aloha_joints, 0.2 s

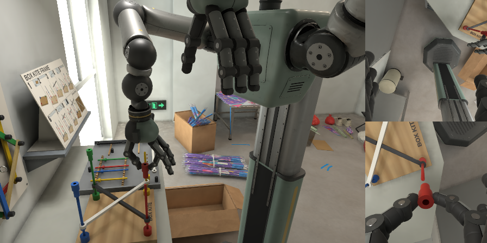R joints 104 8 -111 98 -69 13 34, 472 8 293, -4 1 -100, -83 56 4, 14, tips 0 -17 144, 23 78 145, 0 14 146, -23 78 145. L joints 163 35 -138 112 -76 51 -122, 440 261 603, 0 0 -100, 0 -100 0, 126, tips 0 76 145, 23 -74 147, 0 -74 147, -23 -74 147. Torso joints 912. Base. Camera 657 570 670, -44 -81 -38, -88 47 2
[2.846, 0.614, -2.405, 1.955, -1.330, 0.897, -2.128, 1.00, 0.000, 0.076, 0.145, 0.023, -0.074, 0.147, 0.000, -0.074, 0.147, -0.023, -0.074, 0.147, 1.807, 0.147, -1.942, 1.717, -1.197, 0.222, 0.588, 0.11, 0.000, -0.017, 0.144, 0.023, 0.078, 0.145, 0.000, 0.014, 0.146, -0.023, 0.078, 0.145, 0.912, 0.000, 0.000, 0.000]

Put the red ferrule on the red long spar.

[2.847, 0.616, -2.407, 1.955, -1.330, 0.896, -2.131, 1.00, 0.000, 0.076, 0.145, 0.023, -0.074, 0.147, 0.000, -0.074, 0.147, -0.023, -0.074, 0.147, 1.801, 0.147, -1.945, 1.715, -1.191, 0.214, 0.587, 0.00, 0.000, -0.005, 0.140, 0.023, 0.078, 0.145, 0.000, -0.005, 0.138, -0.023, 0.079, 0.145, 0.912, 0.000, 0.000, 0.000]
